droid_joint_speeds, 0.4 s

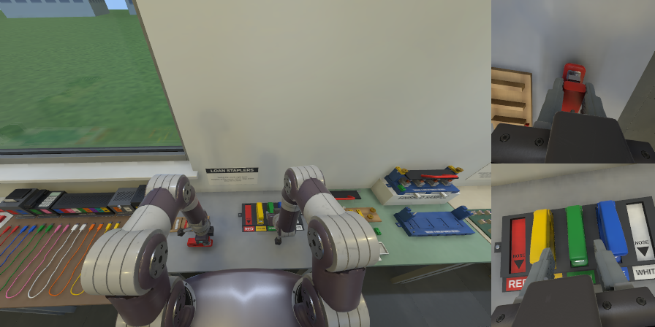R joints -6 28 60 100 4 -49 -1, 441 -161 103, 66 2 -75, 5 -100 2, 56. L joints -2 18 72 83 -1 7 -87, 337 179 62, 0 0 -100, -100 0 0, 28. Torso joints 791. Base. Camera 25 -3 890, 71 -2 -70, -3 -100 0

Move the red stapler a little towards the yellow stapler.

[-0.31, -0.23, 0.04, 0.23, -0.68, -0.11, -0.16, 0.41, 0.00, 0.10, 0.00, -0.08, 0.00, -0.02, 0.00, 0.81, 0.000, 0.000, 0.000, 0.000]
